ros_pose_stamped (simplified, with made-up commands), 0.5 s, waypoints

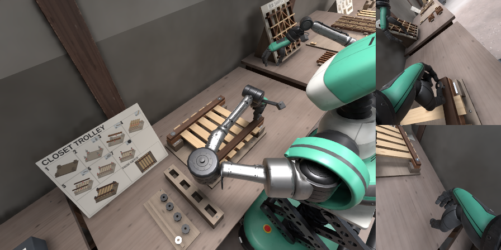R 507 -352 216, 0 0 -100, 82 57 0, 42, tips 15 18 124, 22 76 126, 4 75 125, -13 76 122, -28 78 110. L 379 -39 129, 0 0 -100, -16 99 0, 10, tips 17 -29 106, 18 -63 108, 7 -44 68, -10 -41 60, -21 -41 54. Base. Camera 127 580 758, 54 -41 -73, -69 -72 -10
right_pose: {position: {x: 0.5066, y: -0.3521, z: 0.2161}, orientation: {x: -0.461, y: -0.887, z: -0.001, w: 0.001}}
right_gripper: {position: 0.0423}
right_thumb: {thumb_x: 0.0153, thumb_y: 0.0181, thumb_z: 0.1245}
right_index: {index_x: 0.0216, index_y: 0.0755, index_z: 0.1259}
right_middle: {middle_x: 0.0041, middle_y: 0.0754, middle_z: 0.1254}
right_ring: {ring_x: -0.0130, ring_y: 0.0764, ring_z: 0.1219}
right_little: {little_x: -0.0281, little_y: 0.0781, little_z: 0.1095}
left_pose: {position: {x: 0.3789, y: -0.0393, z: 0.1286}, orientation: {x: -0.080, y: 0.997, z: 0.002, w: 0.001}}
left_gripper: {position: 0.0097}
left_thumb: {thumb_x: 0.0170, thumb_y: -0.0289, thumb_z: 0.1061}
left_index: {index_x: 0.0182, index_y: -0.0631, index_z: 0.1081}
left_middle: {middle_x: 0.0066, middle_y: -0.0441, middle_z: 0.0678}
left_ring: {ring_x: -0.0103, ring_y: -0.0413, ring_z: 0.0597}
left_little: {little_x: -0.0214, little_y: -0.0407, little_z: 0.0542}
base: {forward: 0.0000, left: 0.0000, turn_left: 0.000}

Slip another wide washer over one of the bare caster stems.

right_pose: {position: {x: 0.5065, y: -0.3519, z: 0.2162}, orientation: {x: -0.461, y: -0.887, z: -0.001, w: 0.001}}
right_gripper: {position: 0.0426}
right_thumb: {thumb_x: 0.0153, thumb_y: 0.0174, thumb_z: 0.1249}
right_index: {index_x: 0.0218, index_y: 0.0762, index_z: 0.1258}
right_middle: {middle_x: 0.0042, middle_y: 0.0750, middle_z: 0.1253}
right_little: {little_x: -0.0280, little_y: 0.0782, little_z: 0.1095}
left_pose: {position: {x: 0.3791, y: -0.0394, z: 0.1161}, orientation: {x: -0.080, y: 0.997, z: 0.002, w: 0.002}}
left_gripper: {position: 0.0070}
left_thumb: {thumb_x: 0.0167, thumb_y: -0.0300, thumb_z: 0.1051}
left_index: {index_x: 0.0180, index_y: -0.0593, index_z: 0.1066}
left_middle: {middle_x: 0.0066, middle_y: -0.0439, middle_z: 0.0670}
left_ring: {ring_x: -0.0105, ring_y: -0.0415, ring_z: 0.0589}
left_little: {little_x: -0.0216, little_y: -0.0408, little_z: 0.0537}
